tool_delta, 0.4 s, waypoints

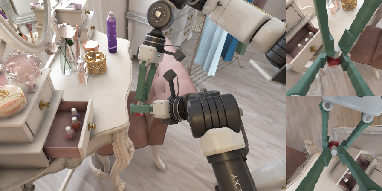R 24 431 450, -17 88 -44, -46 -47 -76, 15. L 17 470 431, -61 60 51, 79 39 48, 29. Camera 632, 4 69 72, 100 -6 0

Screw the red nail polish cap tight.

R500501501501499561501 L500500500500500500471
